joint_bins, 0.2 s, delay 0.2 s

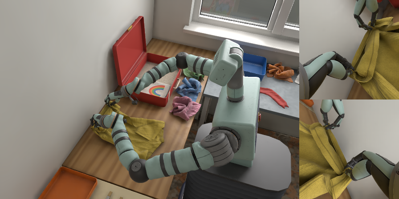R joints 85 45 -79 82 45 -45 68, 699 -85 77, 32 1 -95, 85 44 29, 0, tips 10 39 101, 17 46 104, 4 50 106. L joints 69 38 -52 81 44 -57 50, 699 86 77, 32 0 -95, -85 43 -29, 0, tips 9 -41 101, 17 -44 104, 3 -50 105. Torso joints 153. Base. Camera 151 958 1171, 22 -71 -67, -94 -34 4

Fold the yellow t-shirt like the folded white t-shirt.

122 119 131 112 114 134 131 0 128 128 128 128 128 128 128 128 128 126 120 128 113 113 139 129 0 128 128 128 128 128 128 128 128 128 128 128 128 128
